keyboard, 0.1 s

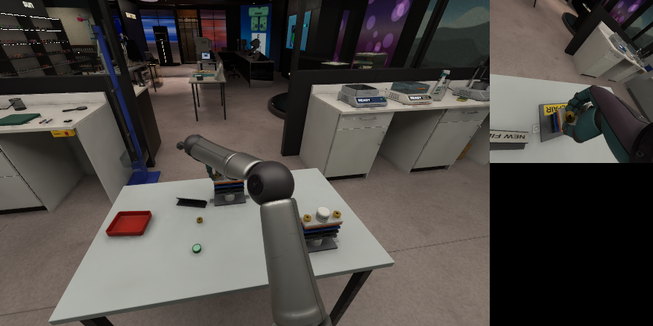R -127 519 698, 0 100 1, 47 -1 88, 23, tips 15 27 124, 24 65 126, 7 65 126, -9 41 66, -21 39 59. Base. Camera 672, 0 54 84, 100 0 0

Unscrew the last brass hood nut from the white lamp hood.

> d1 q10 x19 thumb 0 5 -2 index 0 -3 -1 middle 0 -3 -1 ring 0 0 -2 little 0 0 -2
